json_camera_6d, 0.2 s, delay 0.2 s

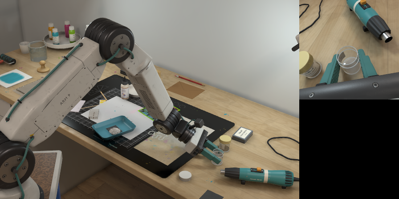R 244 202 1580, 82 58 1, -32 47 -82, 37. Camera 981, 1 -87 -49
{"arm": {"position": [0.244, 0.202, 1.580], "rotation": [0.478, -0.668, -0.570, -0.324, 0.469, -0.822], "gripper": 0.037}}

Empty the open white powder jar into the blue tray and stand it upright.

{"arm": {"position": [0.244, 0.205, 1.583], "rotation": [0.477, -0.667, -0.572, -0.325, 0.471, -0.820], "gripper": 0.070}}
